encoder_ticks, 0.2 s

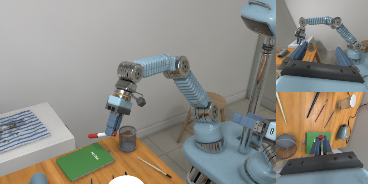R joints -17 31 2 57 -15 64 84, 676 -113 777, 52 23 -82, 77 30 57, 13. L joints -24 -14 -34 106 58 89 60, 364 187 881, 11 -99 -7, -92 -8 -37, 94. Torso joints 161. Camera 1097 602 1372, -53 -71 -47, -81 59 2
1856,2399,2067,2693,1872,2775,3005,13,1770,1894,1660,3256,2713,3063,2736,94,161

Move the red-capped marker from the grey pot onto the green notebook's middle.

1856,2455,2058,2647,1822,2786,2916,8,1770,1895,1660,3256,2714,3064,2735,94,161
